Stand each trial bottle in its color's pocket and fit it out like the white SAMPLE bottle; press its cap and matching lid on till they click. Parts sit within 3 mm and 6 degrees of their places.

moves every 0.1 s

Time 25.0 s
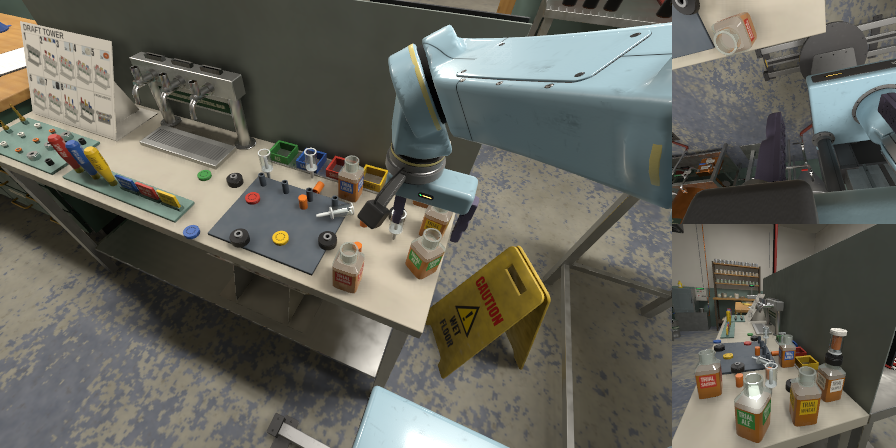C550 R525591327500600500591500459072e552518252

hold
B500503500
B500511500
B500522500
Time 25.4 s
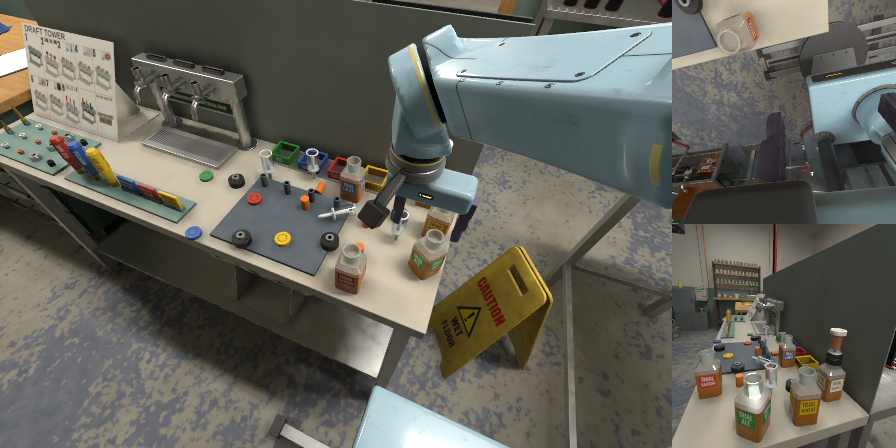C550 R525591327500600500591500459072e553518252

B500534499
B500544499
B500551499
B499557499
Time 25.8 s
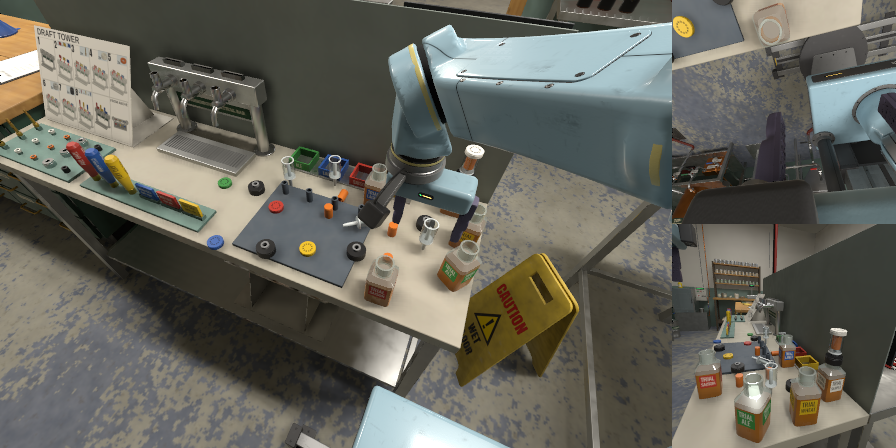C550 R525591327500600500591500459072e554518251

B499561499
B500564500
B500565499
B499562499
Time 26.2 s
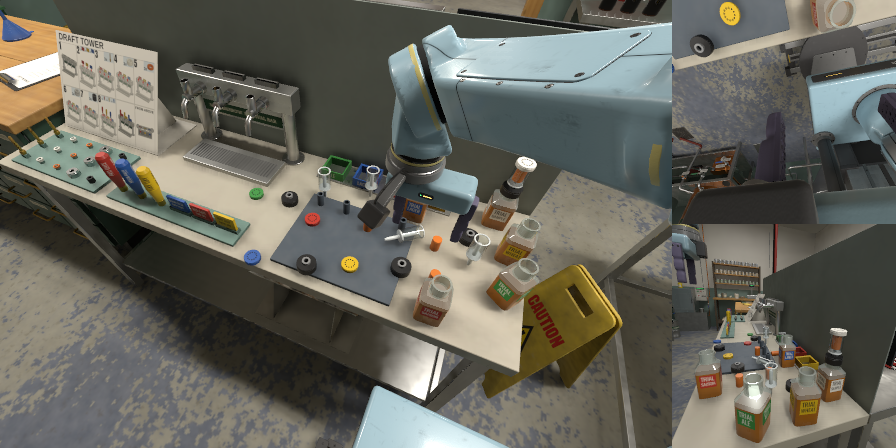C550 R526591327500600500591500459072e555518251

B499558499
B500553499
B500545500
B499537500
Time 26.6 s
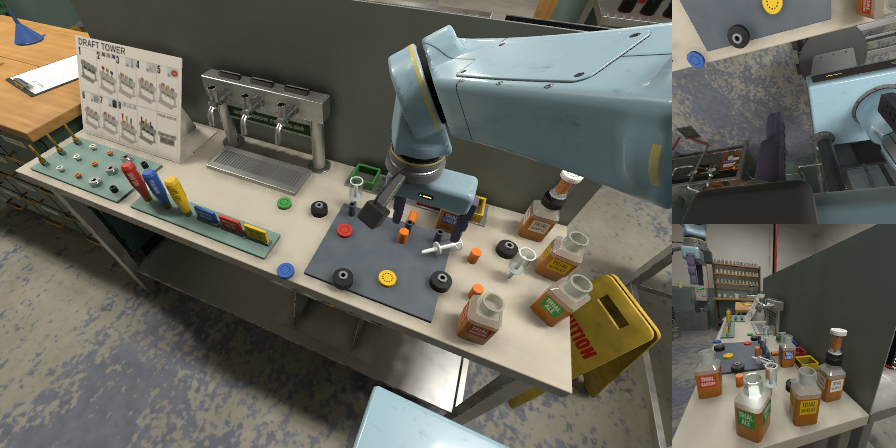C550 R525591327500600500591500459072e554518251

B499526500
B500515499
hold
hold
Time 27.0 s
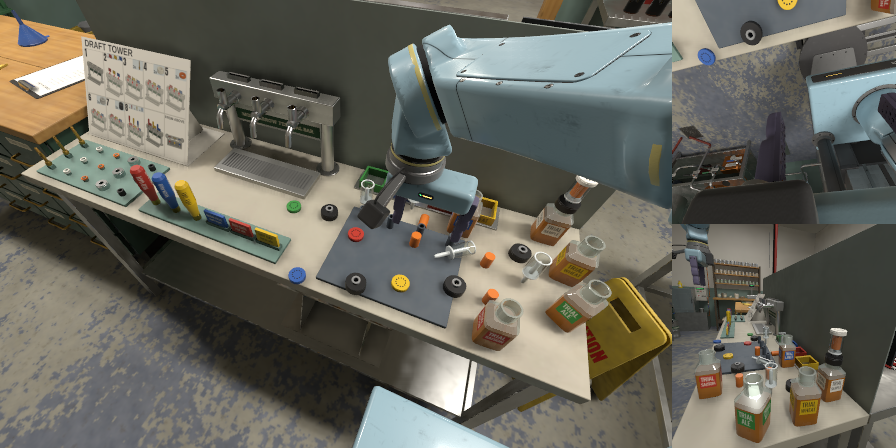C550 R525591327500600500591500459072e552518252

R510502499501499500494
R521506499502499499487
R534511498503498498500
R542514498505498498488
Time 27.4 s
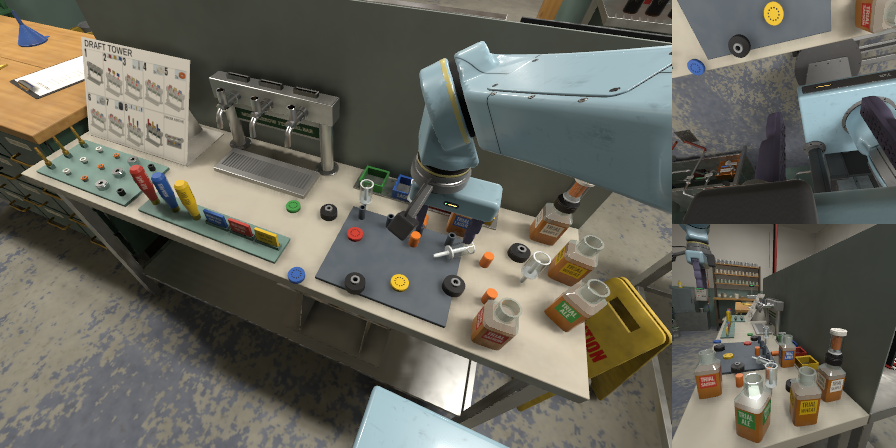C550 R536595326502600504592500461057e553518249

R547516498505498498500
R548517497505497498500
R549518497505497498500
R549518497506497497500
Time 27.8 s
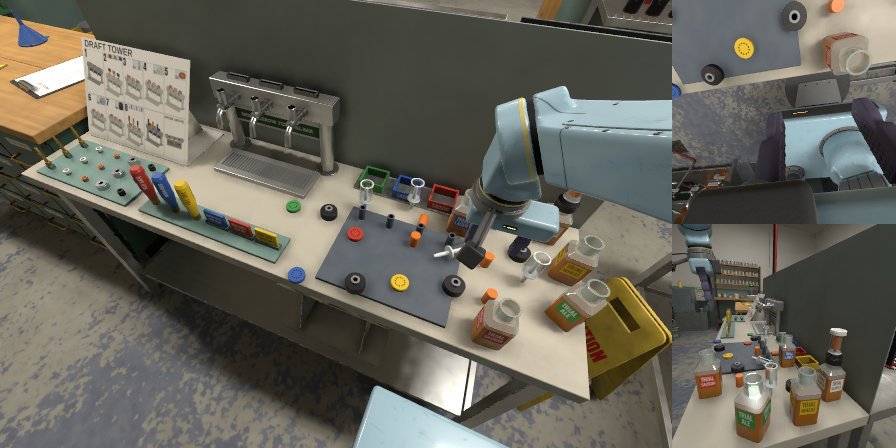C550 R557602325504599511594500465052e555518245

R549518497506497497500
R549519497506497498500
R549519498505498498500
R549519498505498498500
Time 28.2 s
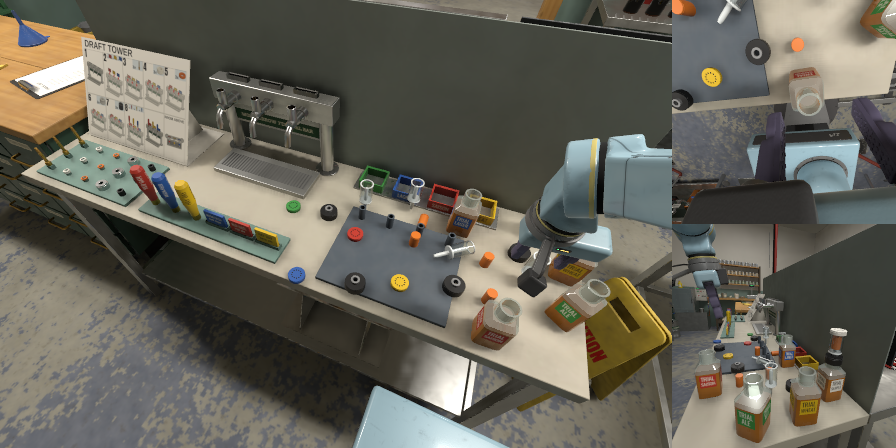C550 R579611324506598520595500469052e557518245

R549520497506497498500
R548521497506497498500
R548521498506497498500
R547522498505497498500
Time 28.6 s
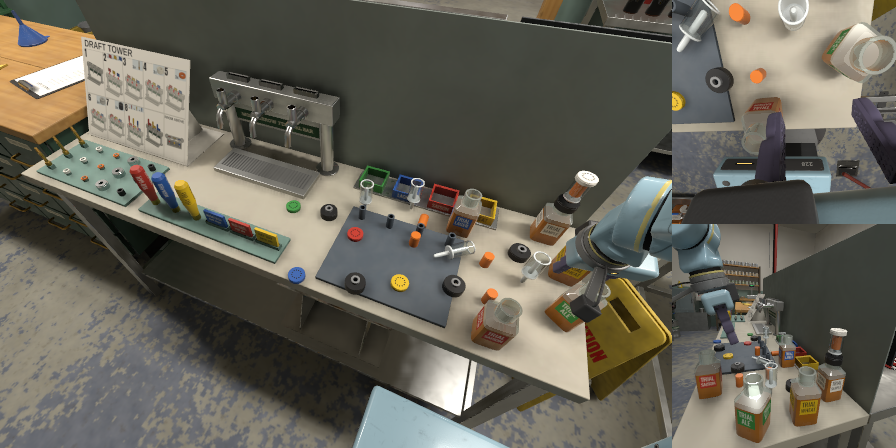C550 R599620322507596528596500474052e562518253

R546523498505498498500
R543524498505498498500
R533522499505498499500
R521517499504498499500
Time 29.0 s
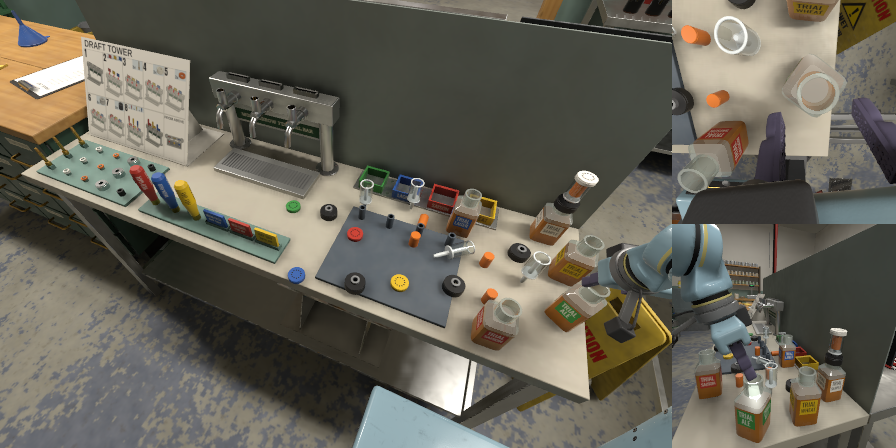C550 R616629321508593535597500477052e572521262

R511510500
hold
hold
hold
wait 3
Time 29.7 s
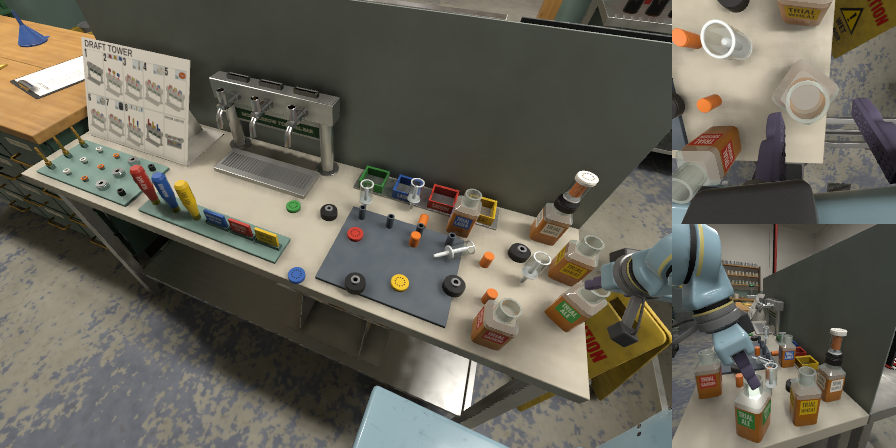C550 R617631321509593536597500477052e575522264

R500500501
hold
hold
hold
R500509503
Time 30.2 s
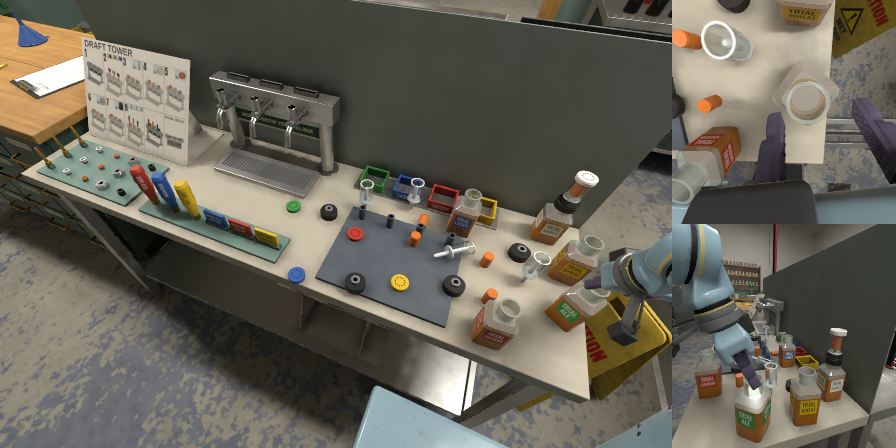C550 R617631321509593536597500477052e575522264

R501518506
R503520507
R502515506500500500472
R502508503
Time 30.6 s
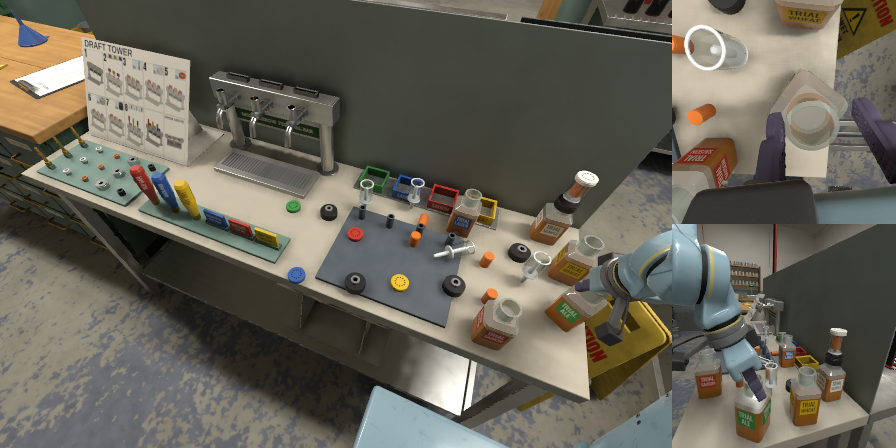C550 R618638324508593536597500478051e581525269

hold
R501500499
hold
hold
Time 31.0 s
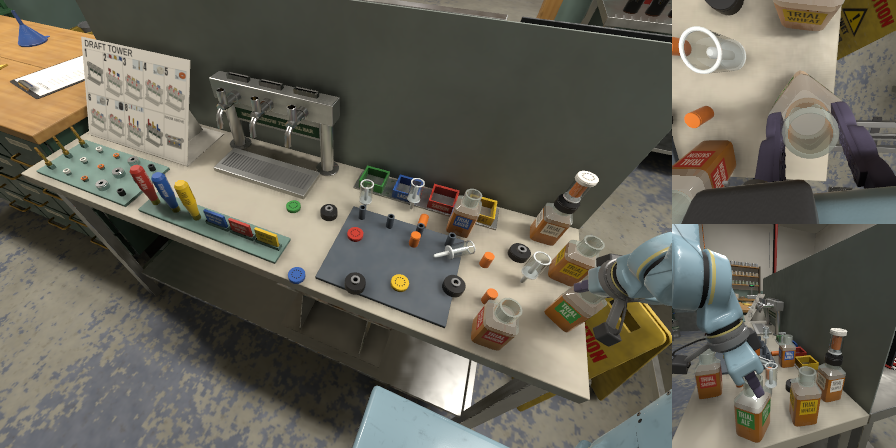C550 R618639324508593536597500477036e582526269

hold
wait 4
R501500499
hold
hold
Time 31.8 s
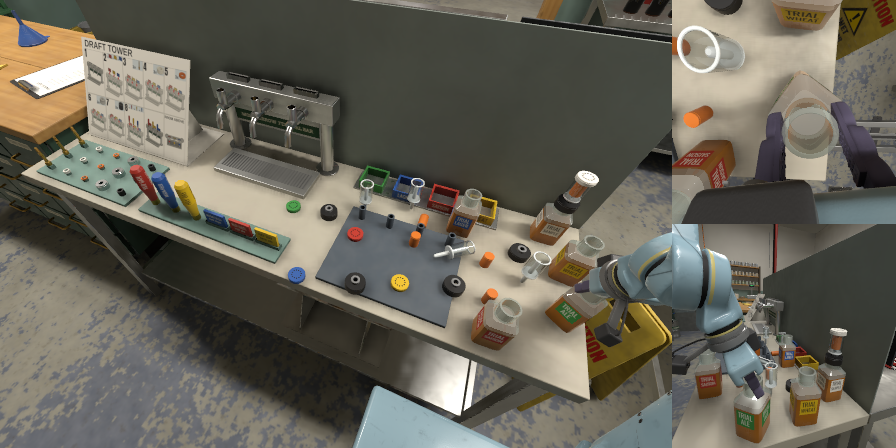C550 R619639324508593536597500477036e582526269

hold
R500491500
R500482500
R498470502500498500500
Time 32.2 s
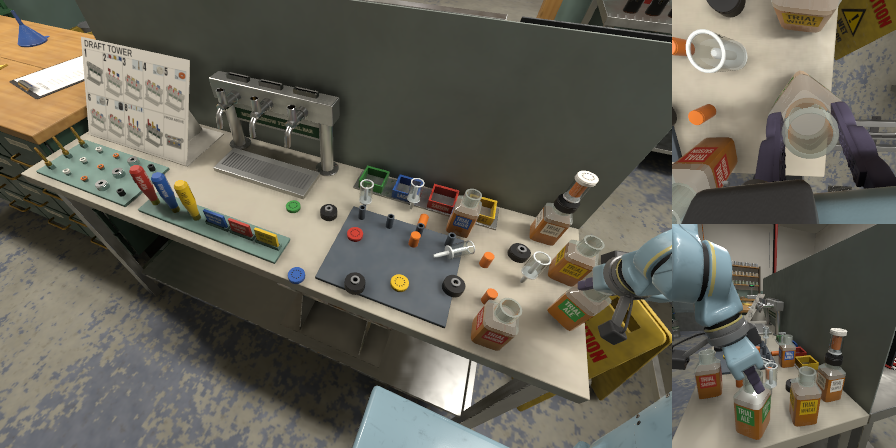C550 R619635324508593536597500477036e579524268

R496461503500496500500
R492453507500495500500
R488450512500495500500
R483452518500494500500
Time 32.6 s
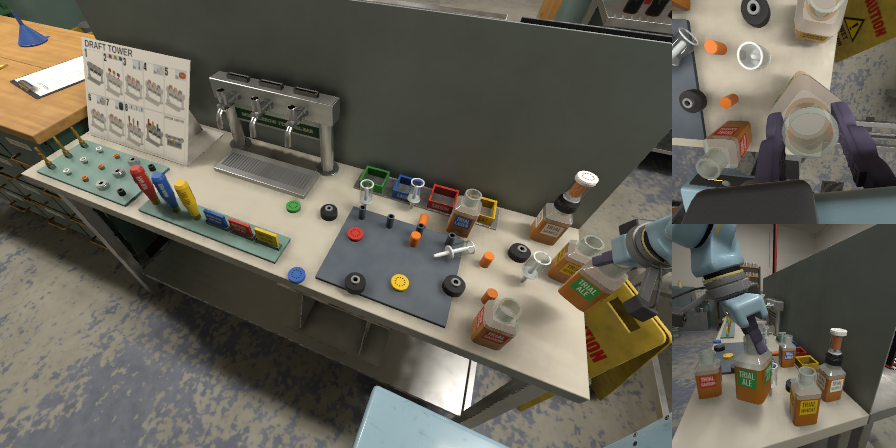C550 R615617327506593536599500484036e569520259

R478456522501494500500
R473461527501494500500
R469465531500494500500
R467470534500494500500
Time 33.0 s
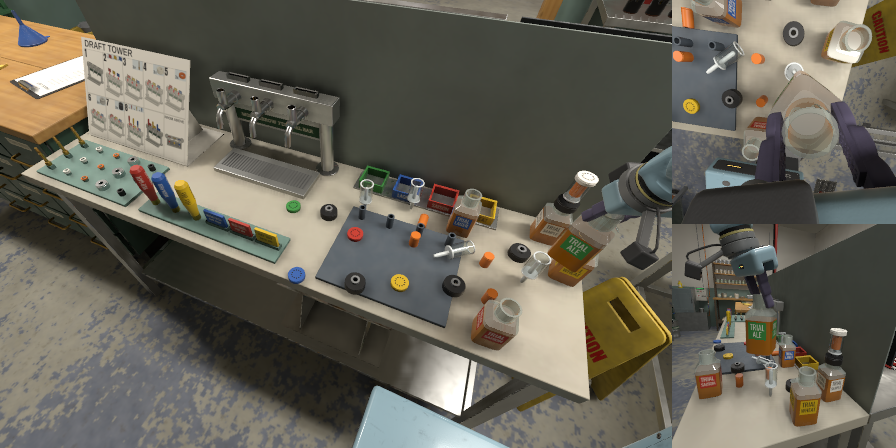C550 R606601336503593537600500492036e564519255

R466475535501494500500
R464481536501494500500
R463484537500494500500
R462488538500494500500
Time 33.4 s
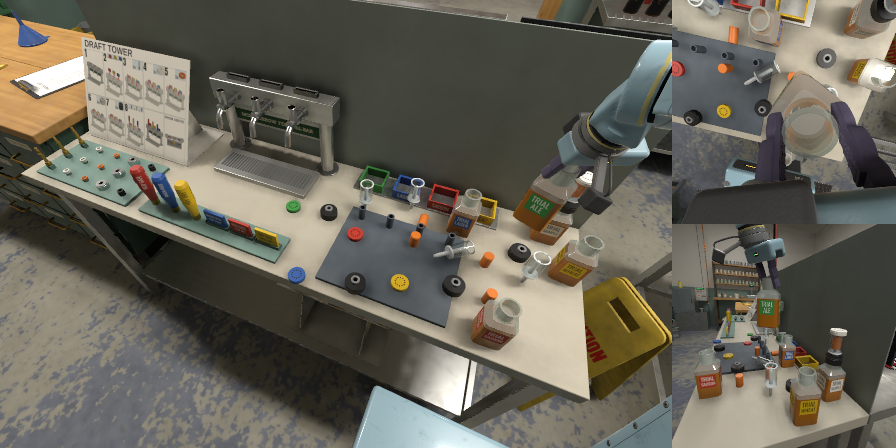C550 R591591352499593537600500501036e562520261

R462491539500494500500
R462495538500494500500
R461498539501494500500
R461502539501494500500
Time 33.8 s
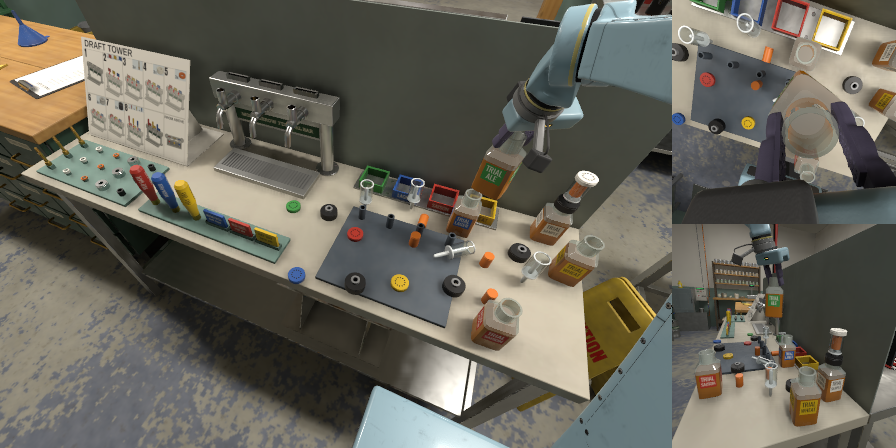C550 R572588371495593537599501511036e561524273

R461504539500494500500
R462508538500494500500
R462511537500494500500
R463515537501494500500
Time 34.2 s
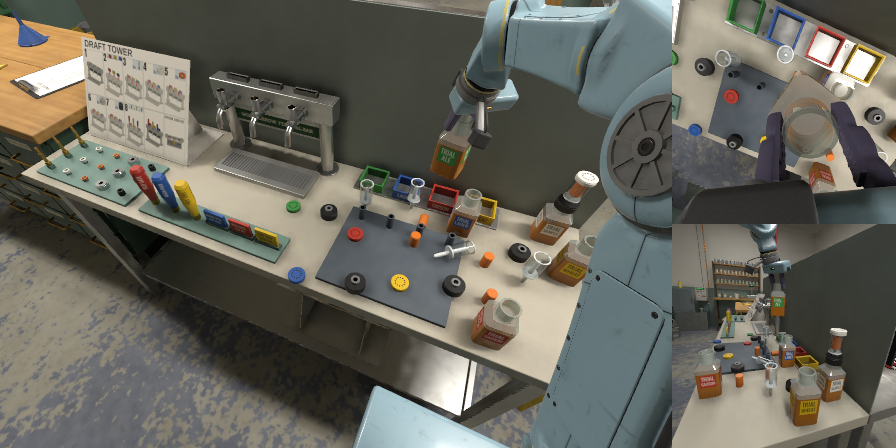C550 R555592388492593536598501520036e558531289

R464519536501494500500
R466523534500494500500e485525535
R467528532500494500500
R470534530500494500500
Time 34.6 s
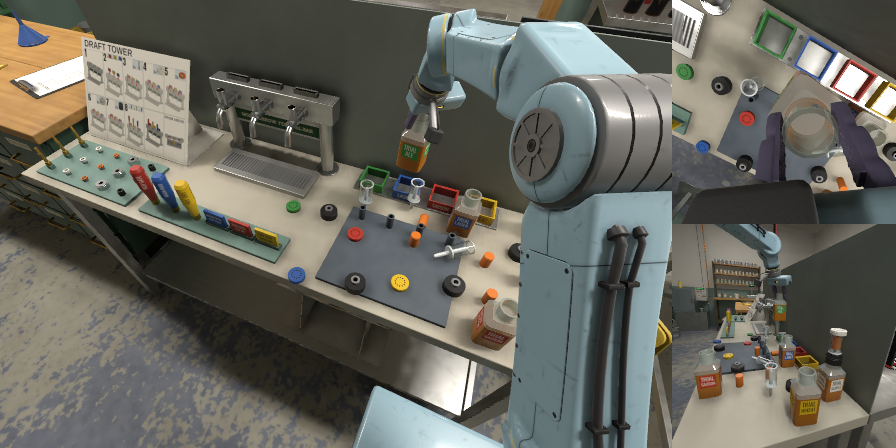C550 R540602403489593535596501529036e552541304

R474538526501494500500
R480543521501494500500
R485545515500494500500
R492539509500496500500
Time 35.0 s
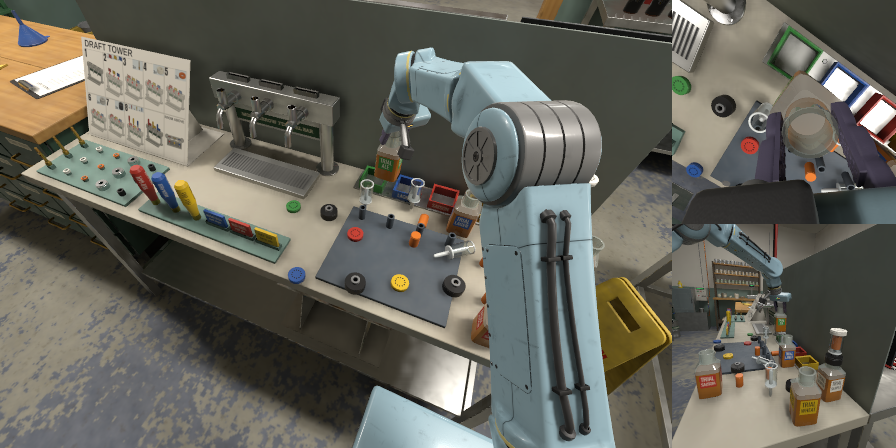C550 R531620413485593534593501538036e549554316

R497530504500497500500
R500515500
hold
hold
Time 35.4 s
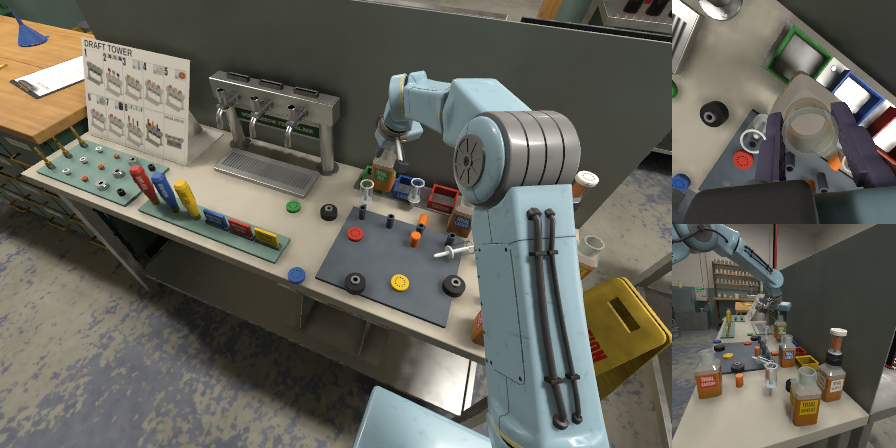C550 R530629414484593533591501540036e549557319

hold
R498500506
R494500513
R492501519
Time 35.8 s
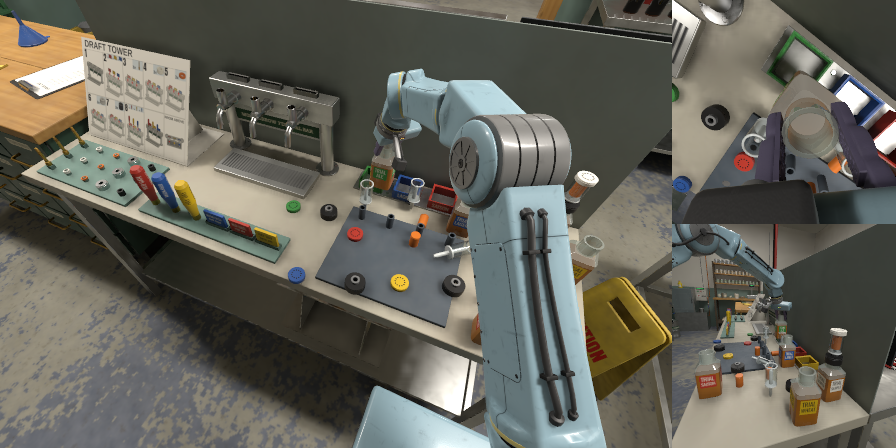C550 R529629416485593533592501540036e548560321

R492500521
R493500518
R494500512
R497501505
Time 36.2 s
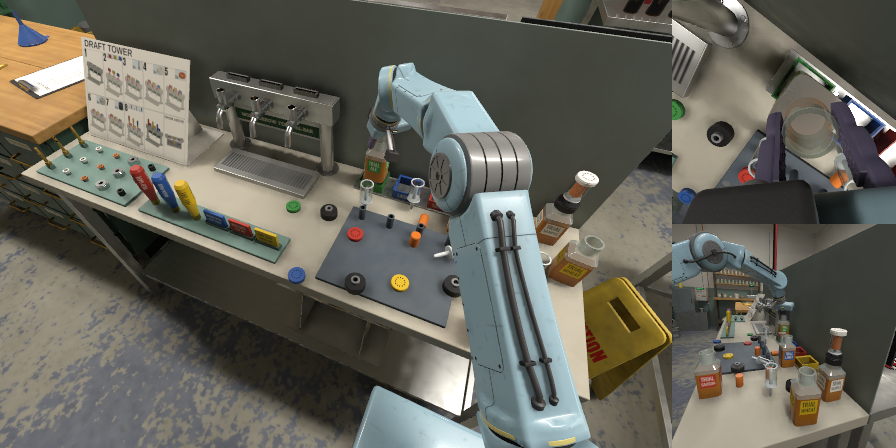C550 R526629423485593533591501540036e545569327

R500502502
R500505500
R500508500
R500511500
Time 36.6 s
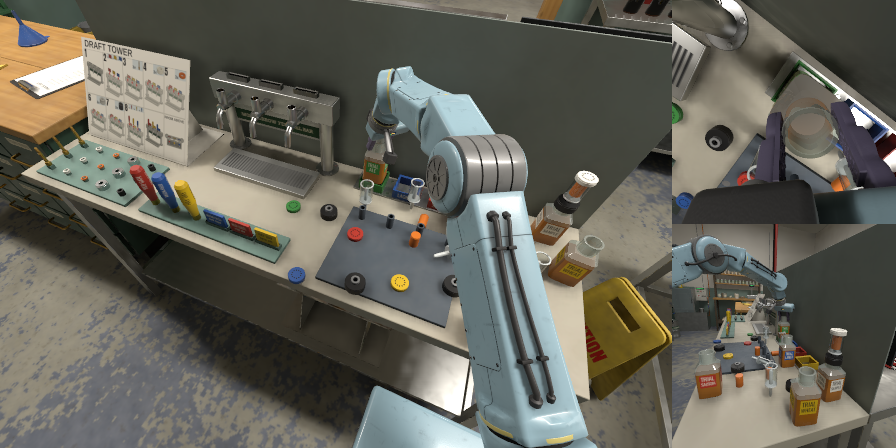C550 R525632424484593533592501540036e545570328

R501513500
R500513499
R500511499
hold
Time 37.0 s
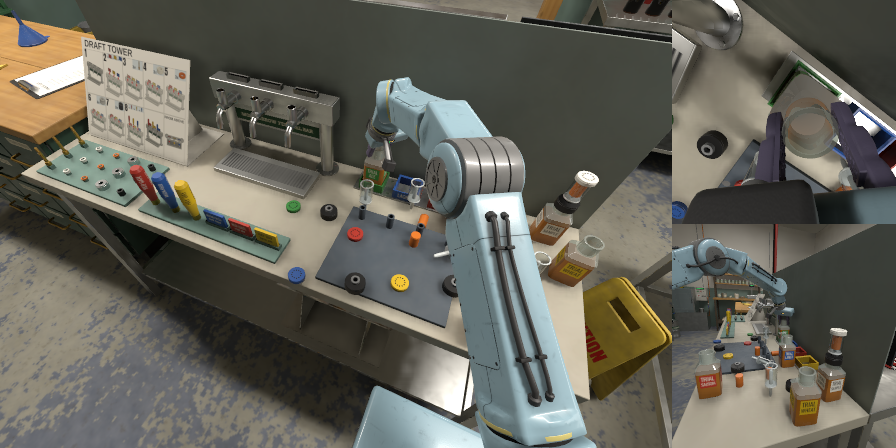C550 R526637424485593534592501540036e545572328

hold
hold
R500500500500500500510
R500500500500500500508
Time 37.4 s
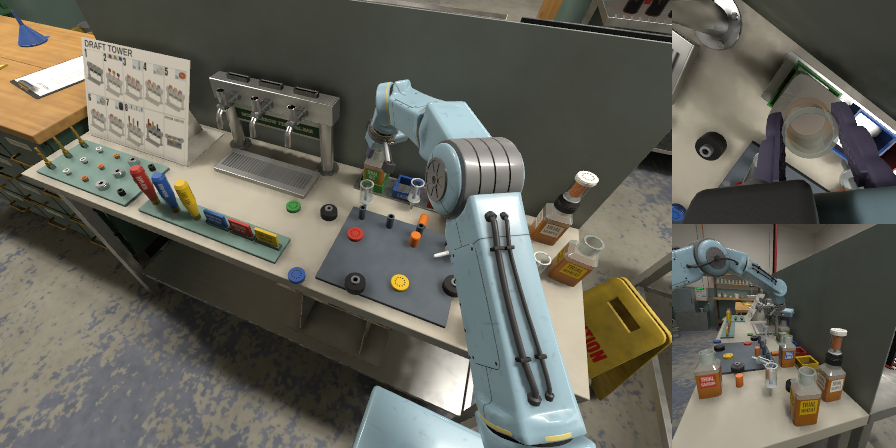C550 R525638424485593534592501540040e545572328

hold
hold
R500498498
R500493496
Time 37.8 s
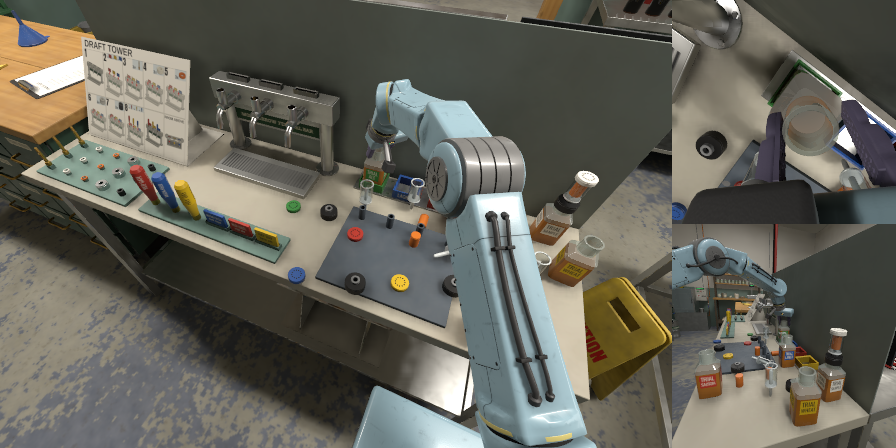C550 R525637424485593534592501540044e545571328

R500486494
R502481493
R498477488500500500506
R489474481500502500500
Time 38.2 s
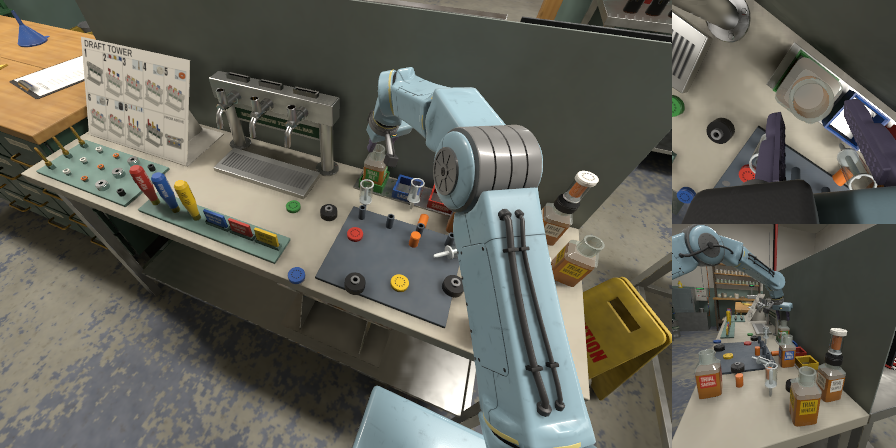C550 R525629419485593534592501540050e545565324

R477474474500504500509
R468479470500504500500
R463487467500504500506
R460496466500504500500
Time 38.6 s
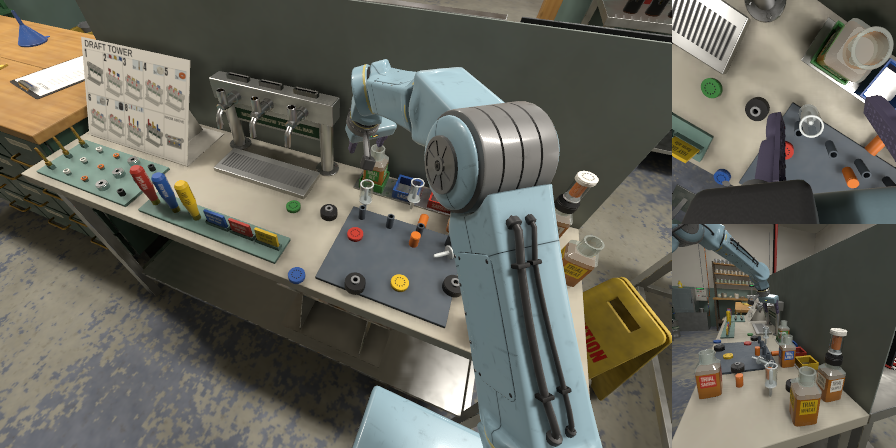C550 R510621406487593535594501534061e538552314

R461508468499504499500
R463521471499504499500
R469532476500504500500
R476541481500505500500
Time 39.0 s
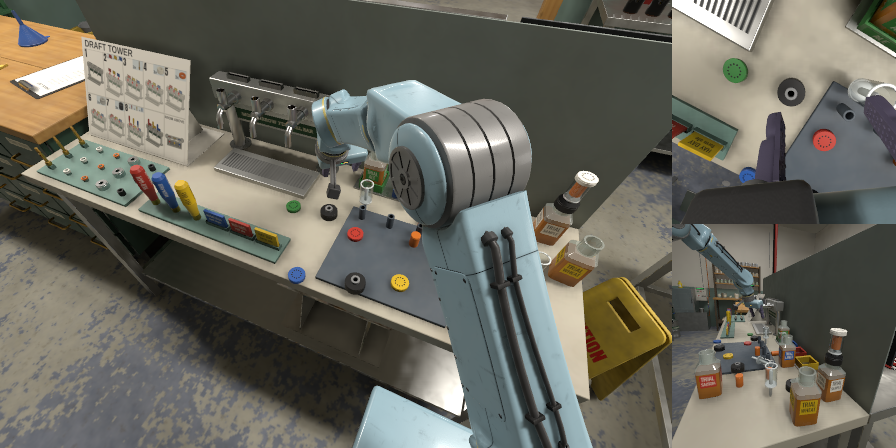C550 R496631395489593536596500528061e528549307

R483547487500505500500
R488550492500504500500
R495545495500504500500
R498537497
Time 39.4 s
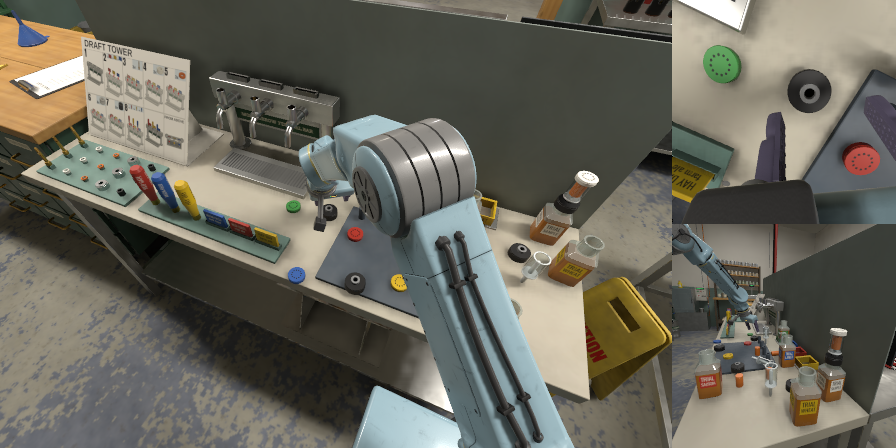C550 R492651391492593536598500522061e520555310

R499522499500502500500
R500509500
hold
hold
hold
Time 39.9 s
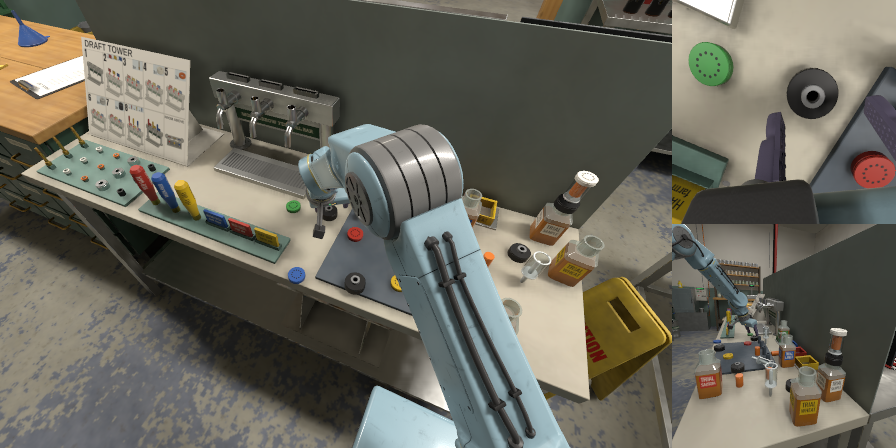C550 R491655391492593536598500520061e518558311

R499510505
R499519509
R499521510
R500515507500500500471
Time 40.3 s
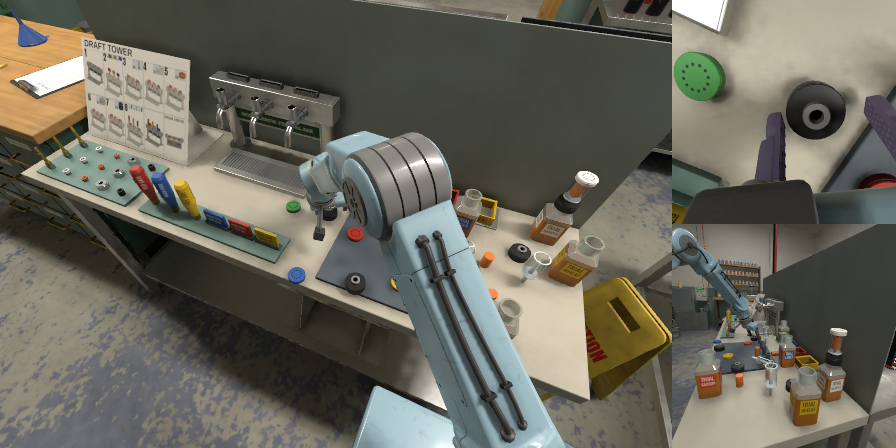C550 R491661394492593536598500520061e517563315

R500509504
R501504502
hold
hold
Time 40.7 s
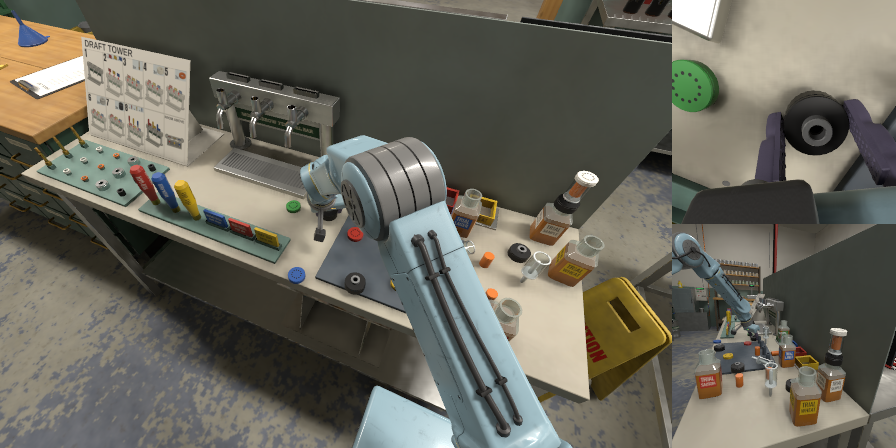C550 R491664395492593536598500520046e517565316

hold
R501491500
R501482500
R501471500500499500500
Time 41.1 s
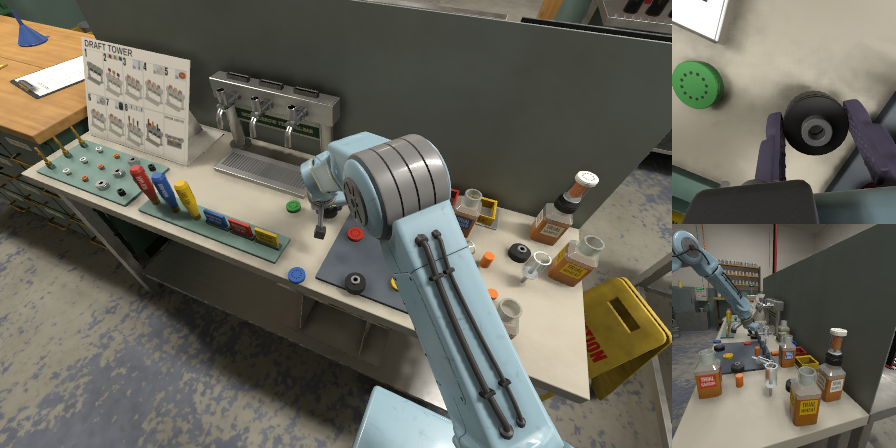C550 R492660395492593536598500520045e518563315

R502464502
R506456506500498500500
R510452509
R516453514500498500500
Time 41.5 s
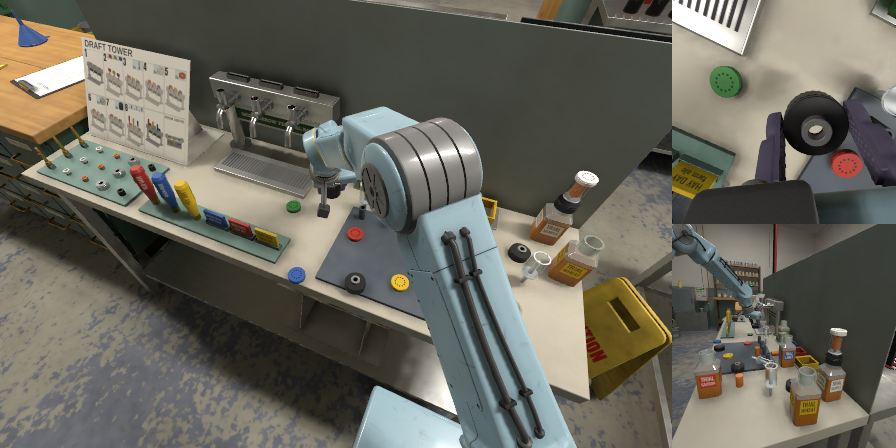C550 R494642397491593536597500523045e523555311

R521456519500498500500
R527464525500498500500
R531472529500498500500
R536481532
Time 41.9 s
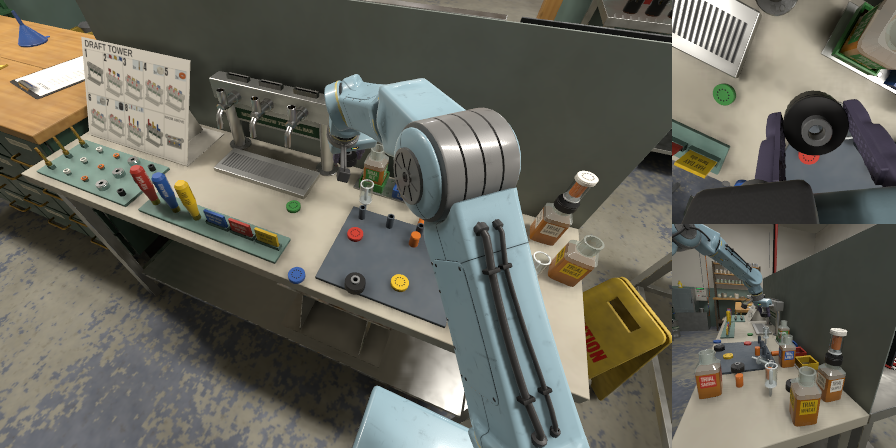C550 R505626407491593536597500526045e532555314

R538488534500499500500
R536498533500498500500
R532506530500498500500
R522510521
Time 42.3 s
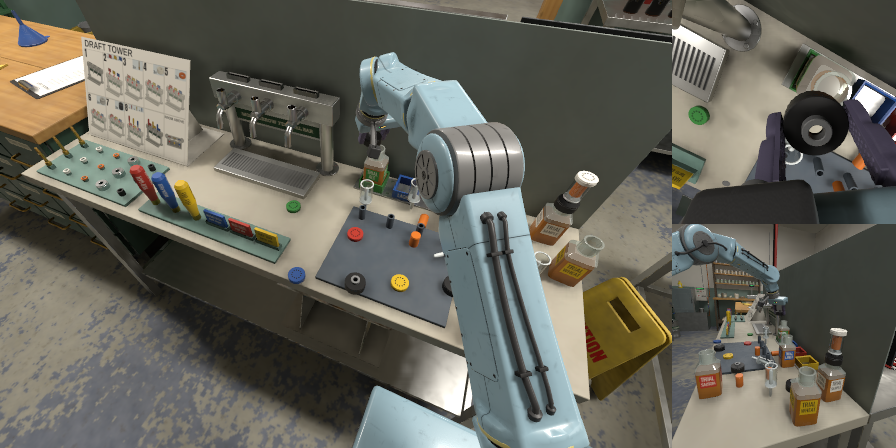C550 R521624421490593535596500528045e540565324

R512511511
R504509504
R502506502
R501503501
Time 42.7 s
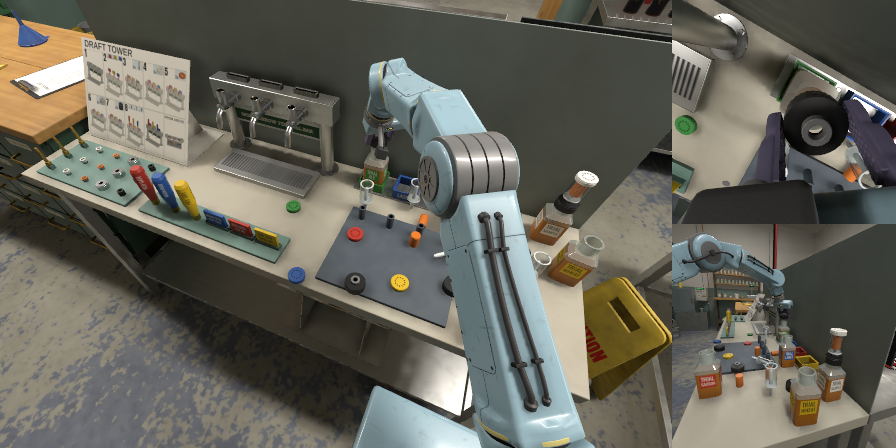C550 R524627424490593535596500528045e542569326

hold
hold
hold
R500506500
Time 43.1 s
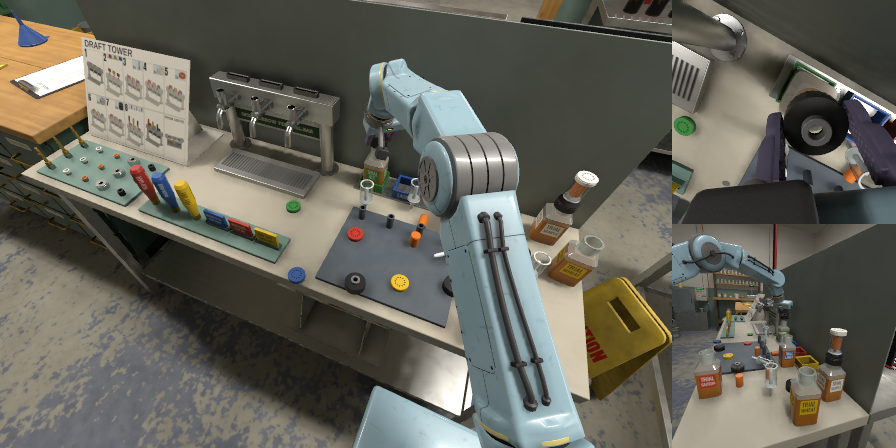C550 R524628425490593535596500528045e542569326

R501510500
R501509500
R500504500
R500504500
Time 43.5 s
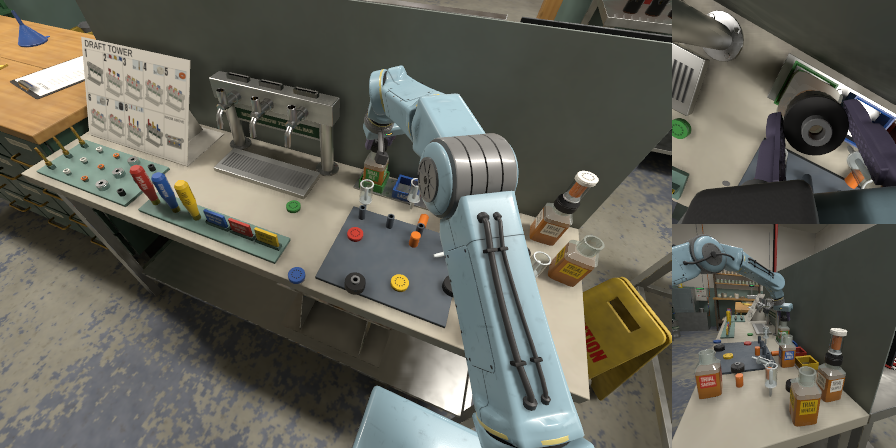C550 R524631425490593535596500528045e542570327

R500505500
hold
hold
hold
R500506500
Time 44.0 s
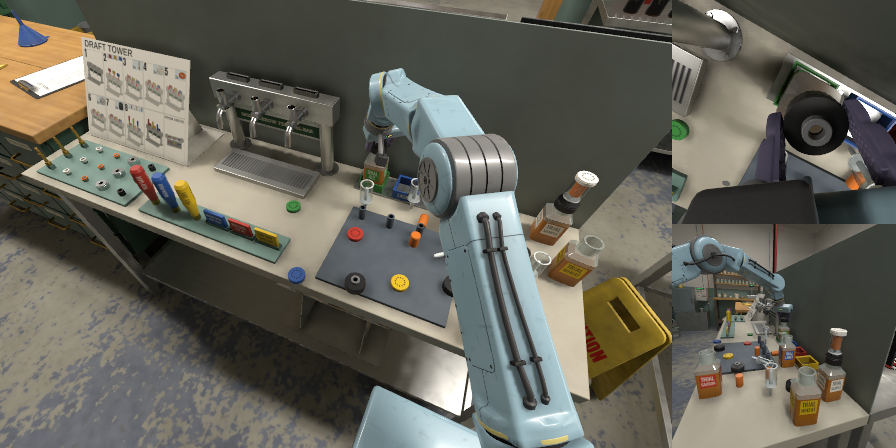C550 R524632425490593535596500528045e542570327

R500512500
R500516500
R500516500
R500518500
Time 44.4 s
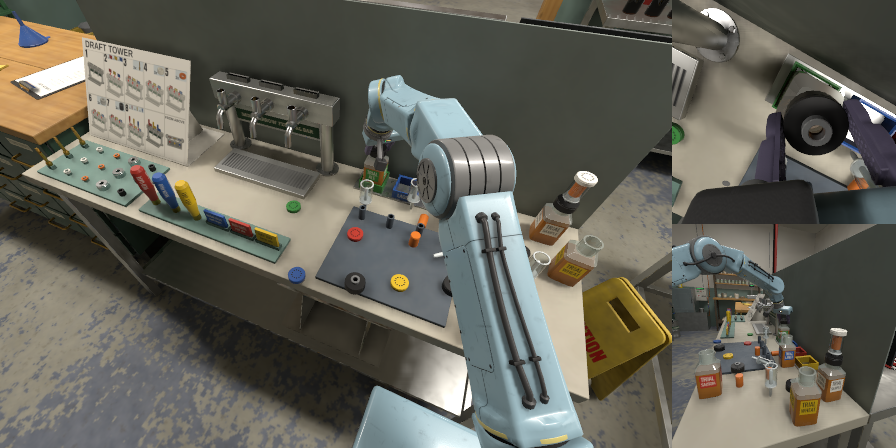C550 R524635425490592537596499528045e542571328

hold
hold
R500509500
R500503500498499501510
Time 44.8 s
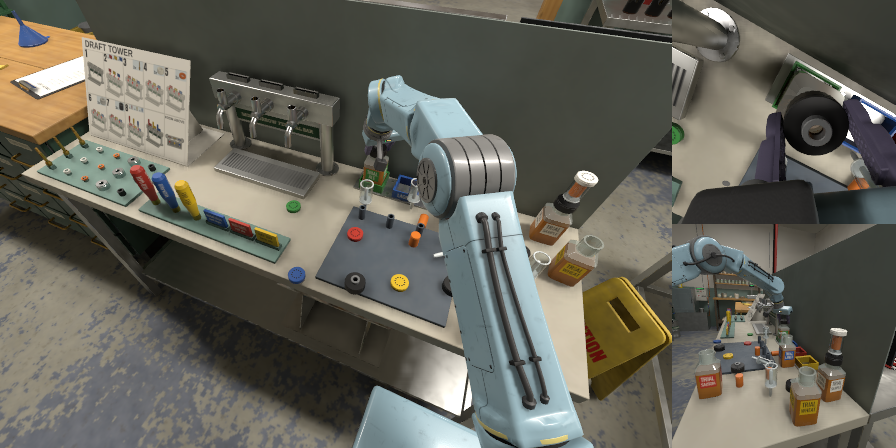C550 R524635425490593536596499528045e542570327

R500502500498499501508
hold
hold
R501498499
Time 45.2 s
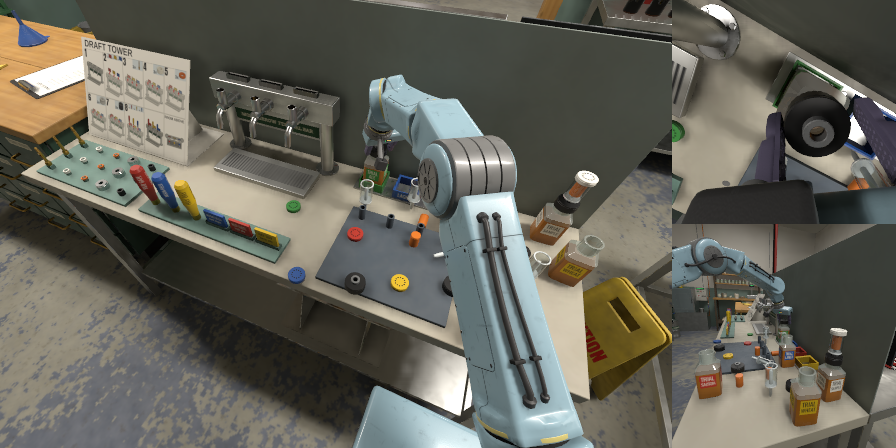C550 R524636424489593535596500529053e542571328

R501489496
R502480490500499499494
R507480482499494498500
R513488476497488496500
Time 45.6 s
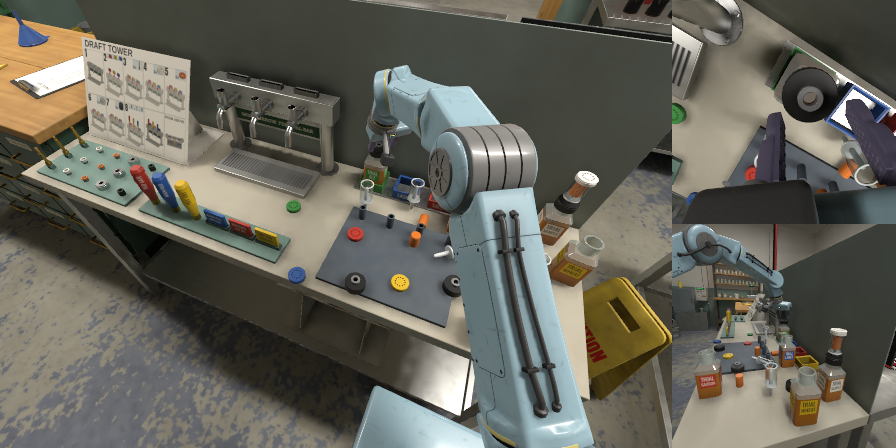C550 R527629419489594533594499535047e544564324

R518495472495485495500
R520499469495484495500
R520502469496484495500e513478484
R522503469496484494500
